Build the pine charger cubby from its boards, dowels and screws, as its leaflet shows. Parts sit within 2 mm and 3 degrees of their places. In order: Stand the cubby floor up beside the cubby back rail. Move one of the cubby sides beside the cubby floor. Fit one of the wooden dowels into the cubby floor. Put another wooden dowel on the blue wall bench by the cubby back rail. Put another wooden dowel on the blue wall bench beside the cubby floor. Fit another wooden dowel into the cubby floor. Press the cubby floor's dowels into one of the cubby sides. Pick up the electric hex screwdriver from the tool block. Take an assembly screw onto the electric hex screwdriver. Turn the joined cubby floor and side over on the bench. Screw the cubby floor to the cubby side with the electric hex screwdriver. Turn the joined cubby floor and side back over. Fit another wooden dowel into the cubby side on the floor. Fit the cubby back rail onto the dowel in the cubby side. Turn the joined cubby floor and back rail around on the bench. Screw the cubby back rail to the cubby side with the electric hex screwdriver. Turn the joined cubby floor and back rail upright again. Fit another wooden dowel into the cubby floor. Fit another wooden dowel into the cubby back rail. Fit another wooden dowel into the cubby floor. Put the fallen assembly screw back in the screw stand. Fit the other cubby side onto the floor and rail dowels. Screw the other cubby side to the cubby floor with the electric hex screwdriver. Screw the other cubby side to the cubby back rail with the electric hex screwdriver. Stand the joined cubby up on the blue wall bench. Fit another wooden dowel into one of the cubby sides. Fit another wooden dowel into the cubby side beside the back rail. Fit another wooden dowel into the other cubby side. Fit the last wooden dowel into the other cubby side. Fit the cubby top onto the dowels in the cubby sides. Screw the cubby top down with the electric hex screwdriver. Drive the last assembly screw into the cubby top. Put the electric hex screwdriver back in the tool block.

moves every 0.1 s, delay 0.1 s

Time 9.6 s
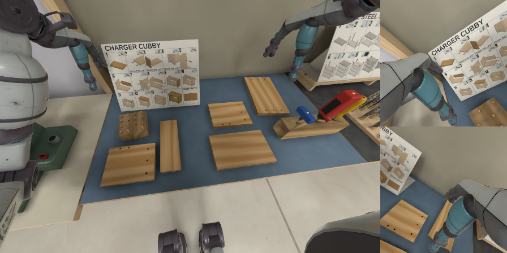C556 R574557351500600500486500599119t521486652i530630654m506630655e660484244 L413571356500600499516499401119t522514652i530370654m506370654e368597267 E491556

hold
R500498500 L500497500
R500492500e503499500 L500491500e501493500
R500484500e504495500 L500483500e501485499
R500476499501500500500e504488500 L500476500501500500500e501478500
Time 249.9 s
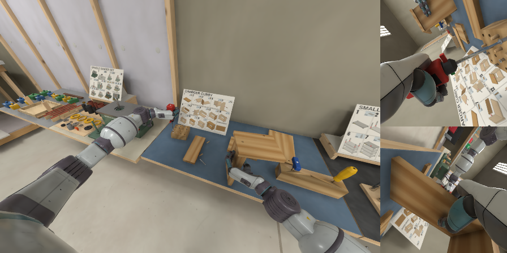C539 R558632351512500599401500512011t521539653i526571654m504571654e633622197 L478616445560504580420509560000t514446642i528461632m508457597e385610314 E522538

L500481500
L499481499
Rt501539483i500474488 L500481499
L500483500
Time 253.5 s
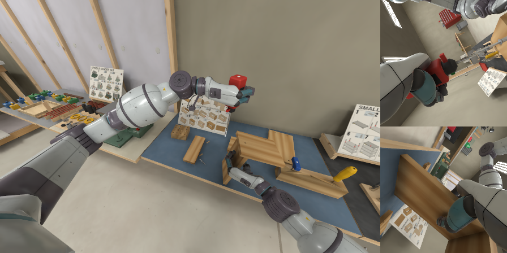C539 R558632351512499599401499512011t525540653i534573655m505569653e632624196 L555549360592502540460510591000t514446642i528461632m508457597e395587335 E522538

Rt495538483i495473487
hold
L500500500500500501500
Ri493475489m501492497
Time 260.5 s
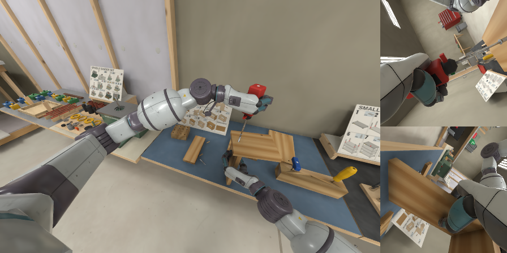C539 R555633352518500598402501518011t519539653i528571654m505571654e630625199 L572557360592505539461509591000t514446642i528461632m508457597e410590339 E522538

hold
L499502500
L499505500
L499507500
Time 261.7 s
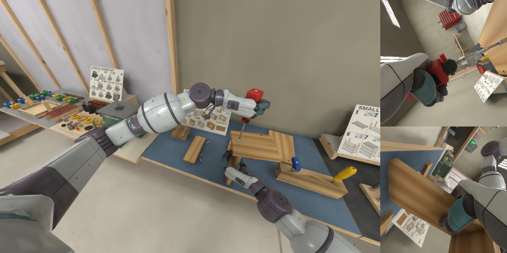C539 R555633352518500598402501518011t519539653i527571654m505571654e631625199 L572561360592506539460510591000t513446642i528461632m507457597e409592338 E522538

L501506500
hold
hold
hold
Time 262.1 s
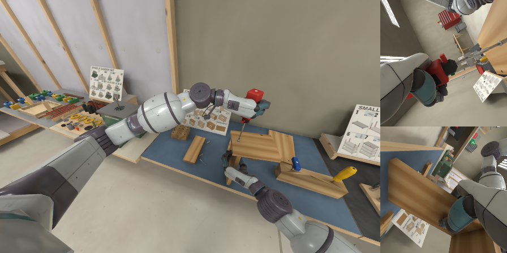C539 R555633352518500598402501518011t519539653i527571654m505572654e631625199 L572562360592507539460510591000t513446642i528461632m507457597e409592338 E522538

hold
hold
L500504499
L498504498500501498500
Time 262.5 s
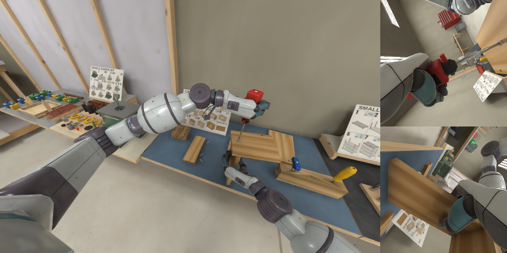C539 R555633352518500598402501518011t519539653i527571654m505572654e630625199 L572562360592506540460510591000t513446642i528461632m507457597e409592338 E522538

L497505497501501497500
hold
hold
L500505500
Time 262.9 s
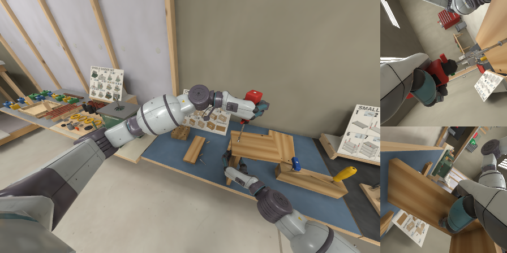C539 R555633352518500598402501518011t519540653i527571654m505572654e631625199 L571562360592504540460509591000t513446642i528461632m507457597e408594337 E522538

L500505499
L500505499
hold
hold
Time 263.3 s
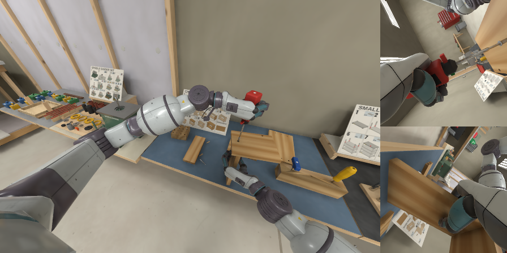C539 R555633352518500598402501518011t519540653i527571654m505572654e630625199 L571562360592504540460509591000t513446642i528461632m507457597e408594337 E522538

Rt511539483
L500504499
L500504499
L500504499
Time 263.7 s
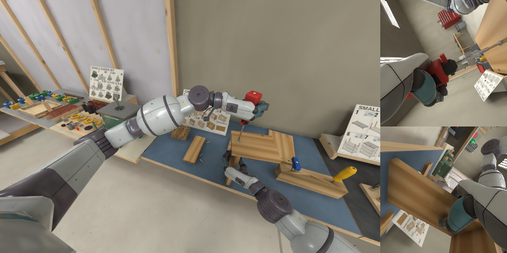C539 R555633352518500598402501518011t519540653i527571654m505572654e630625199 L571563360592504540460509591000t513446642i528461632m507457597e408594337 E522538

L500504499
L500504499
hold
L500504499
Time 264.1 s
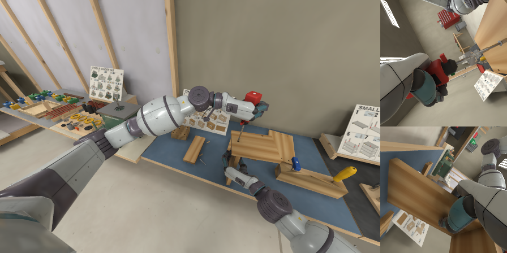C539 R555633352518500598402501518011t519540653i527571654m505572654e630625199 L571563360591504540460509591000t513446642i528461632m507457597e408594337 E522538

hold
L500504499
hold
hold
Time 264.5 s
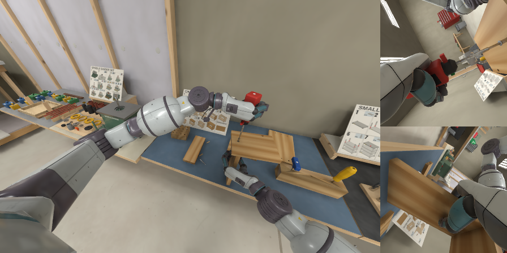C539 R555633352518500598402501518011t519540653i527571654m505572654e630625199 L571563360591504540460509591000t513446642i528461632m507457597e408595337 E522538

hold
L500505500499502500500
L501507500
L501507500
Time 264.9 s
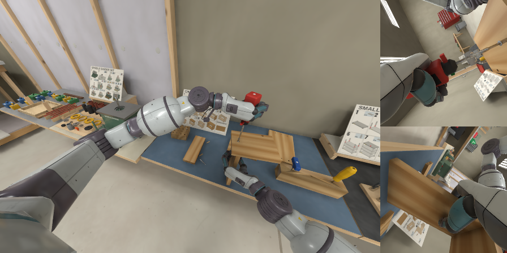C539 R555633352518500598402501518011t519540653i527571654m505572654e630625199 L571564360591504540459510591000t513446642i528461632m507457597e408595337 E522538

L501507499
L500507499500501500500
L500507499
L500507499500502499500
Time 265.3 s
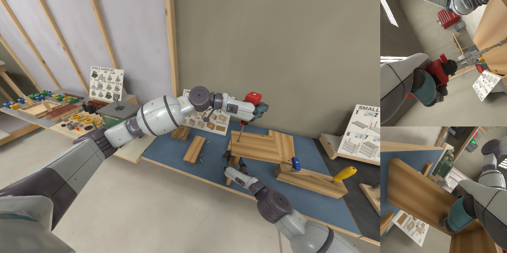C539 R555633352518500598402501518011t519540653i527571654m505572654e630625199 L571564360591506541459509591000t513446642i528461632m507457597e408593337 E522538

hold
hold
L500507499
hold
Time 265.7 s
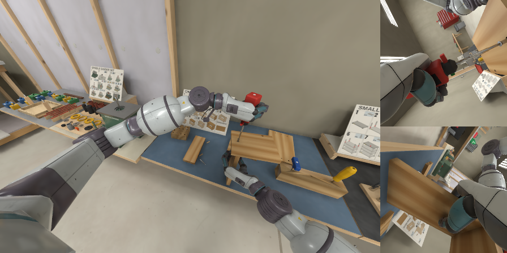C539 R555633352518500598402501518011t519540653i527571654m505572654e630625199 L571565360591506541459509591000t513446642i528461632m507457597e408593337 E522538

hold
L500507499
hold
hold
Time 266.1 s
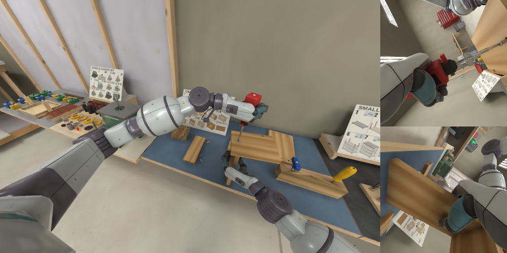C539 R555633352518500598402501518011t519540653i527571654m505572654e630625199 L571565360591506541459509591000t513446642i528461632m507457597e408593337 E522538

hold
L500507499
hold
hold
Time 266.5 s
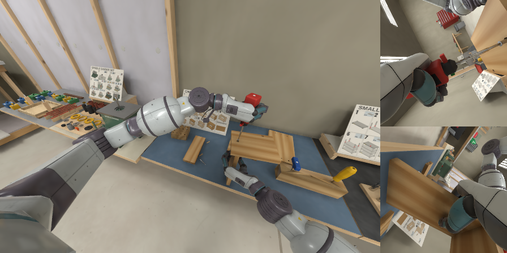C539 R555633352518500598402501518011t519540653i527571654m505572654e630625199 L571565360591506541458509591000t513446642i528461632m507457597e407594337 E522538

L501506499
hold
hold
hold
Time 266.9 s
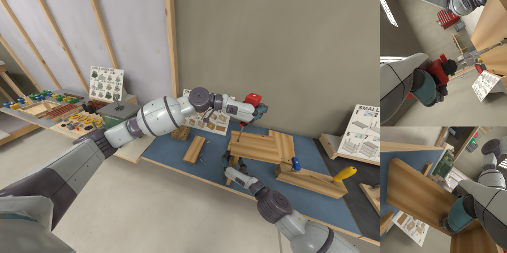C539 R555633352518500598402501518011t519540653i527571654m505572654e630625199 L571566360591506541459509591000t513446642i528461632m507457597e408594337 E522538

hold
L498506499500502497500
L497506498
L498507498
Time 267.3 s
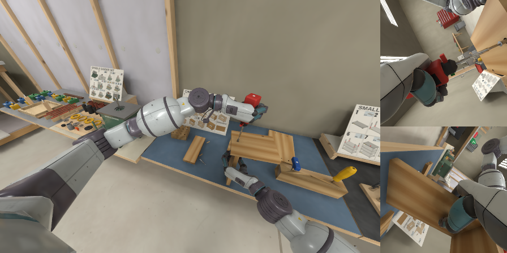C539 R555633352518500598402501518011t519540653i527571654m505572654e630625199 L571566360591505541458510590000t513446642i528461632m507457597e407594337 E522538

Rt512538484m501487494
hold
hold
L500508499
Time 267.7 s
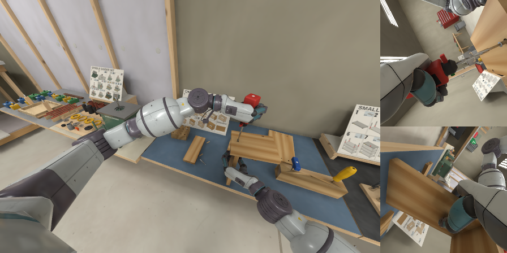C539 R555633352518500598402501518011t519540653i527571654m504572655e630625199 L570566360591505541459509591000t513446642i528461632m507457597e407595336 E522538

hold
hold
hold
L501508499500503498500
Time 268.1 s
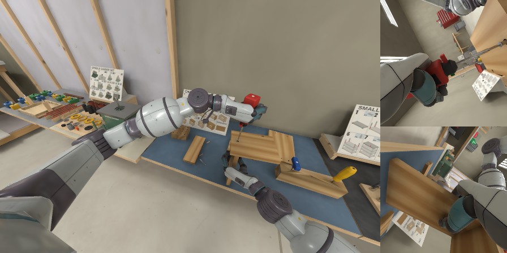C539 R555633352518500598402501518011t519540653i527571654m504572655e630625199 L570566360591505541458509590000t513446642i528461632m507457597e407594336 E522538

hold
L500508499
hold
hold
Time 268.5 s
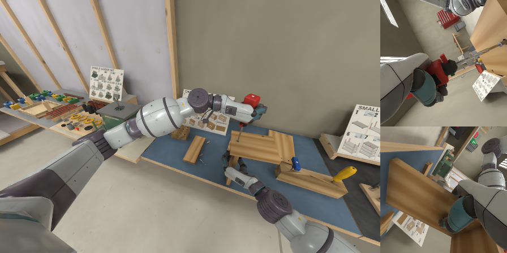C539 R555633352518500598402501518011t519540653i527571654m504572655e630625199 L570566360591505541459509591000t513445642i528461632m507457597e407595336 E522538

hold
hold
L500508498
L498507498
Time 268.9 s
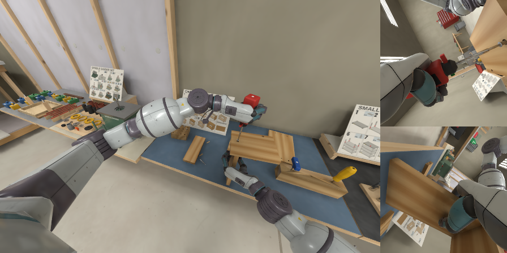C539 R555633352518500598402501518011t519540653i527571654m504572655e630625199 L570566360591505541459509591000t513445642i528461632m507457597e407595336 E522538

hold
L499508499
hold
hold
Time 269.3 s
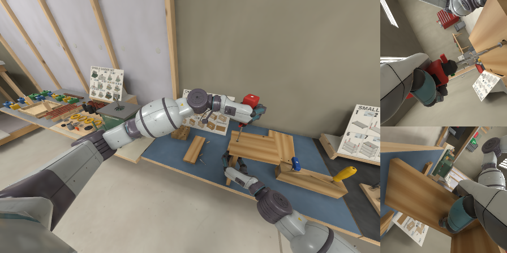C539 R555633352519500598402501519011t518540653i527571654m504573655e630625199 L569566360591505541459509591000t513445642i528461632m507457597e406595336 E522538

L501509499
hold
L500509499
hold
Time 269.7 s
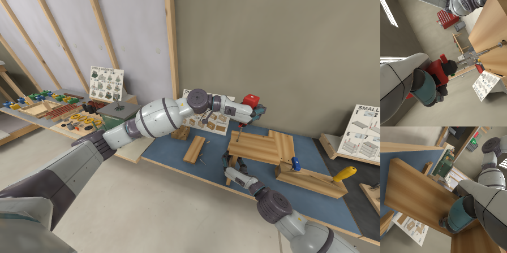C539 R555633352519500598402501519011t518540653i527571654m504573655e630626199 L570566360591505541459509591000t513445642i528461632m507457597e406595336 E522538

L501510499
L501510499
hold
hold
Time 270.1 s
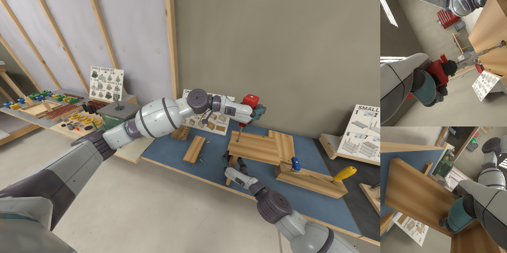C539 R555633352519500598402501519011t518540653i527571654m504573655e630626199 L569566360591505541458509590000t513445642i528461632m507457597e406595336 E522538

L501507499
L501504499
L501503499
hold
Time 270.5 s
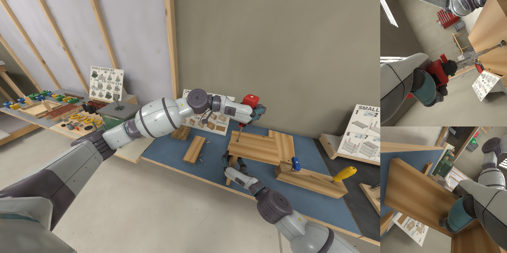C539 R555633352519500598402501519011t518540652i527571654m504573655e630625198 L569566360591505541459509591000t513445642i528461632m507457597e406595336 E522538

hold
hold
L500506499
Rt513538484m502486492 L500508499
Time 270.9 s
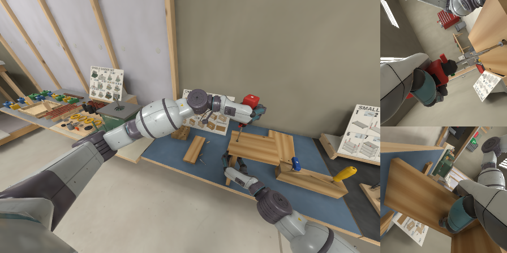C539 R555633352519500598402501519011t518540652i527571654m504573655e630625198 L570566360591504540459509591000t513445642i528461632m507457597e407596335 E522538

hold
L500509500
L501509500500502498500
hold
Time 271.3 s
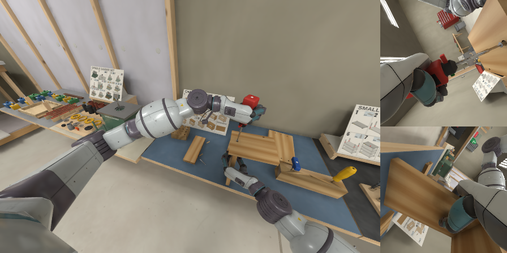C539 R555633352519500598402501519011t518540652i527572654m505573655e630626199 L569567360591505541459509591000t513445642i528461632m507457597e406595336 E522538

L501509499
hold
L500510499
hold
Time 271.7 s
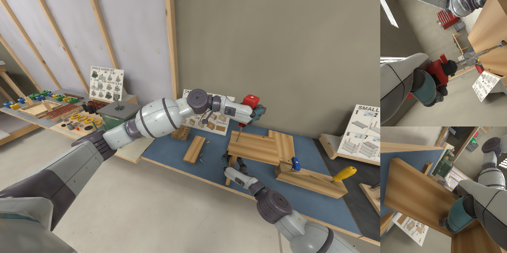C539 R555633352519500598402501519011t518540652i527572654m505573655e630626199 L570567360591505541459509591000t513445642i528461632m507457597e406595336 E522538

L501511499
hold
L501511499
hold
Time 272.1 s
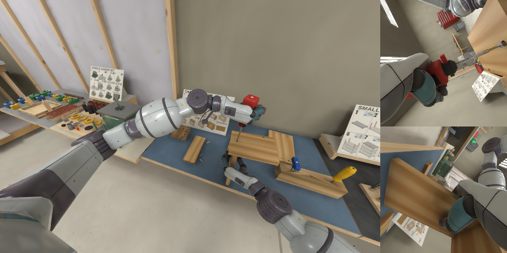C539 R555633352519500598402501519011t518540652i527572654m505573655e630626199 L570567360591506541459509591000t513445641i528461632m507457597e406595336 E522538

L501508499
L501505499
Rt514537484i502473488m501484492 L501504499
hold
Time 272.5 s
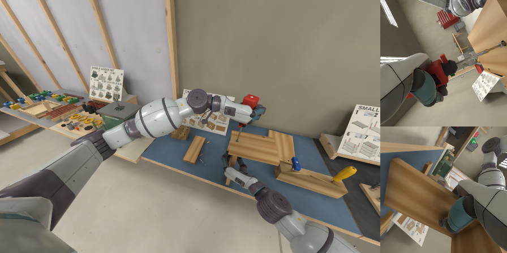C539 R555633352519500598402501519011t518540652i527571654m505573655e630626199 L569566360591505541459509591000t513445642i528461632m507457597e406595336 E522538

L501505499
Ri502472487m502486493
hold
hold
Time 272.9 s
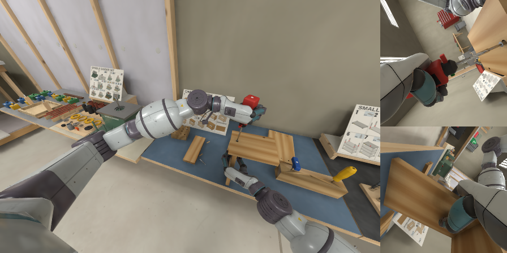C539 R555633352519500598402501519012t520540653i530571655m504573655e630625199 L570566360591504541459509591000t513445641i527461632m507457597e406596336 E522538

R500504501500499501500i497477490m502485492 L501506500
Ri496478490 L501507500
L501508500
hold
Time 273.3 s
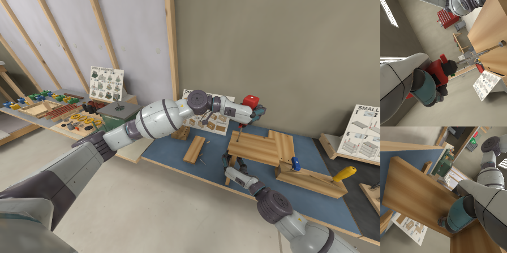C539 R556632352519499598402501519012t522540653i534571655m505573655e630626198 L570567360591504541459509591000t513445641i528461632m507457597e406596336 E522538

L501509500
Rt511537484m501484491
hold
L501509501
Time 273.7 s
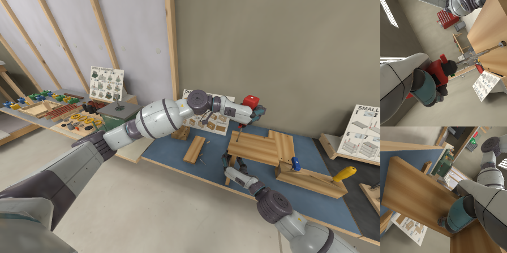C539 R555632352519499598402501519012t522540653i534571655m504573655e630626199 L570567360591505541459509591000t513445641i527461632m507457597e407596336 E522538

hold
L501510500
hold
L501510500
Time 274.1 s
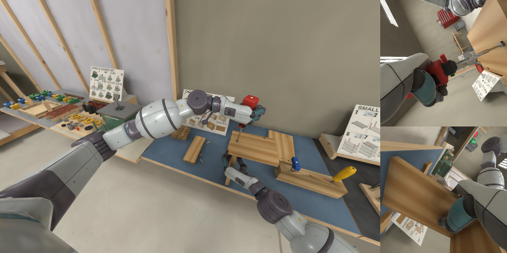C539 R555632352519499598402501519012t522540653i534571655m504573655e630626199 L570567360591505541458510590000t513445641i527461632m507457597e406596336 E522538

L501510500
hold
L501508500
L501505500
L501503500
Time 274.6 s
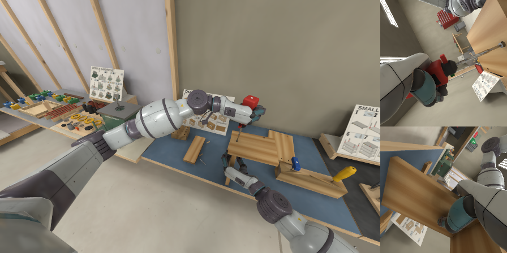C539 R555632352519499598402501519012t522540653i534571655m504573655e630626199 L570567360591505541459509591000t513445641i527461632m507457597e406595336 E522538

hold
hold
Ri495477489
hold
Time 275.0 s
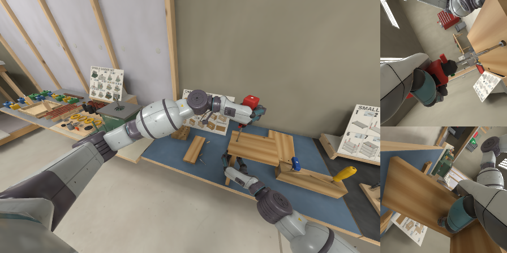C539 R555632352519499598402501519012t522540653i534571655m504573655e630626198 L570567359592504540460509591000t513445641i527461632m507457597e407597335 E522538

L500506501
L500508501
hold
L501509501
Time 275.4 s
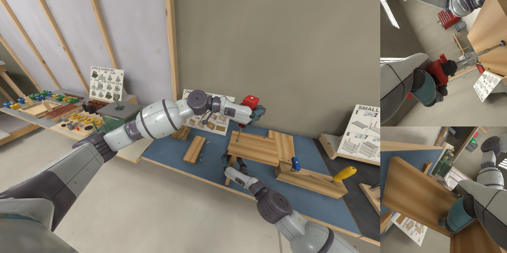C539 R555632352519499598402501519012t522540653i534571655m504573655e630626199 L570567360592504540460509591000t513445641i527461632m507457597e407597335 E522538

hold
Ri495476489m503483491 L501509500
hold
L501510500
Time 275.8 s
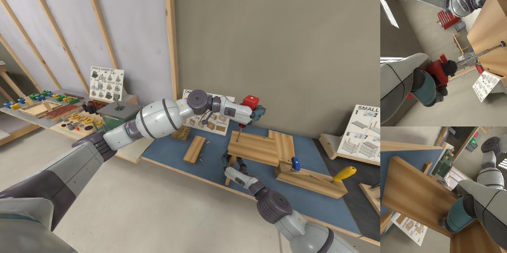C539 R555632352519499598402501519012t523540653i535571655m505573655e630626199 L570567360591505540459509591000t513445641i527461632m507457597e407596336 E522538

Rt511537485m501482490 L501510501
hold
L501511500
hold
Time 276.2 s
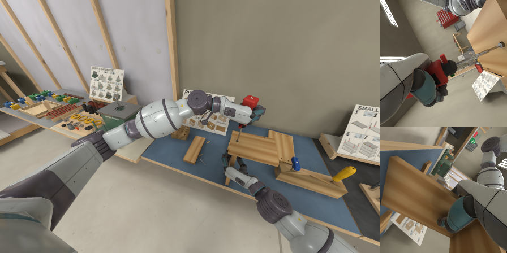C539 R555632352519499598402501519012t523540653i536571655m505573654e630626199 L569567360591505541458510590000t513445641i527461632m507457596e406596336 E522538

hold
L501511500
L502509501
L502505500
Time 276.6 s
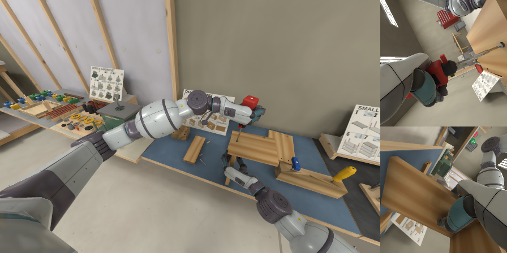C539 R555632352519499598402501519012t523540653i536571655m505573654e630626199 L569568360591505541458509590000t513445641i527461632m507457596e406596336 E522538

Ri493475488 L502504500
hold
hold
hold
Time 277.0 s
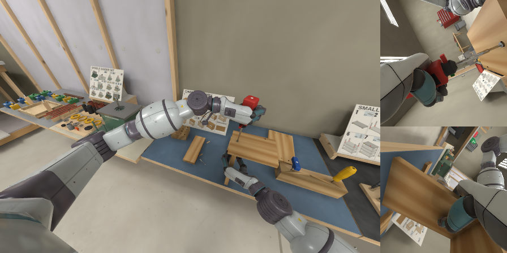C539 R555632352519499598402501519012t521540653i525572654m505573654e630626198 L570567360591504541458510590000t513445641i527461631m507457597e406596335 E522538

hold
hold
L500507501
L500508501
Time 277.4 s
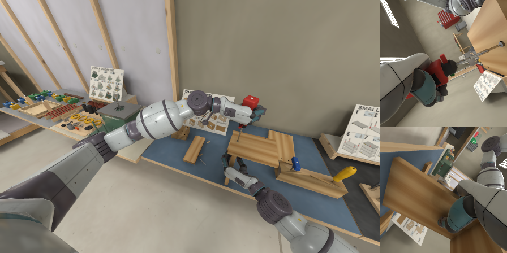C539 R555632352519500598402501519012t521540653i525571654m505572654e630626198 L570567359591504540460510591000t513445641i527461631m507457597e407597335 E522538

Rt511537485i504473488 L500509501
hold
L500509501
Ri498474488
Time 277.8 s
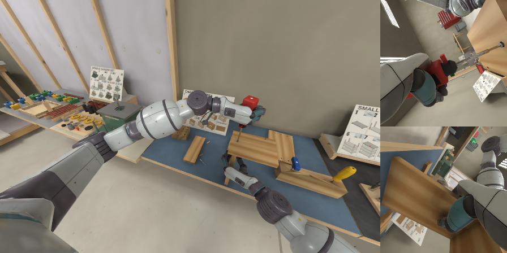C539 R555632352519499598402501519012t523539653i531571655m505572654e630626199 L570567360591504540460510591000t513445641i527461631m507457597e407597336 E522538

L501510501
hold
Ri495476489
L500511500
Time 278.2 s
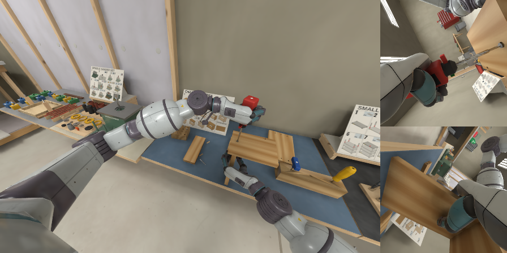C539 R555632352519499598402500519012t523539653i535571655m505572654e630626199 L570568360591505541459510591000t513445641i527461631m507457597e407596336 E522538

hold
Rt510539484i488478490
L502507501
Ri489477489 L502504501
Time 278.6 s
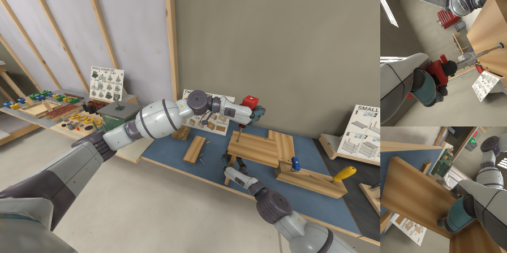C539 R555632352519499598402500519012t523539653i538570655m505572654e629627198 L570568360591505541459510591000t513445641i527461632m507457597e406596336 E522538

Ri492475488 L501503500
hold
hold
hold
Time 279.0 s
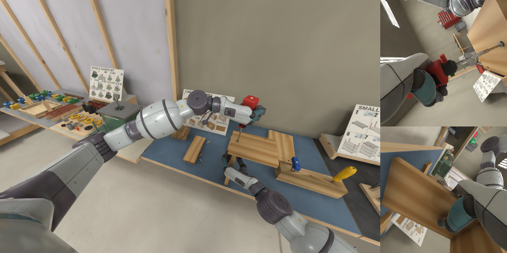C539 R555632352519499598402501519012t522539653i534571655m505572654e630626198 L570567360592504540460510591000t513445641i527461631m507457597e407597335 E522538

L498506501500501498500
L497507502499501497500
L497508502
Ri495474488 L500509501
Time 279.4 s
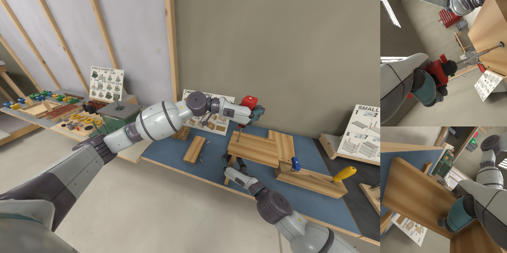C539 R555632352519499598402501519012t522539653i534571655m505572654e630626199 L569567360591502541459512591000t513445641i527461631m507457597e407599334 E522538

L504510499501502502500
L508511498502502504500
hold
L503510500
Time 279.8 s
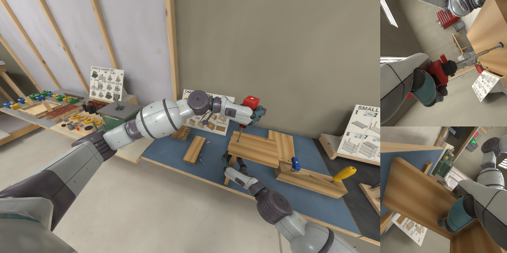C539 R555632352519499598402501519012t522539653i529571655m505572654e630626199 L570568360591506541459509591000t513445641i527461632m507457596e406596336 E522538

L498510501501503498500
L496510502500503496500
hold
L500509501
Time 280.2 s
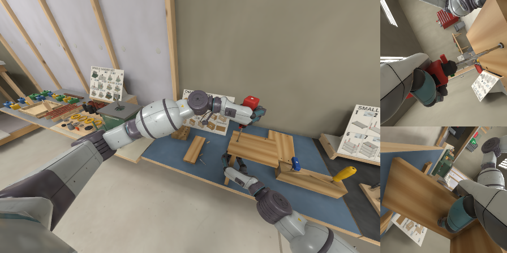C539 R555632352519499598402501519012t522539653i529571655m505572654e630626199 L570568360591505541458510590000t513445641i527461631m507457597e406595336 E522538

L501507500
L501503500
hold
hold
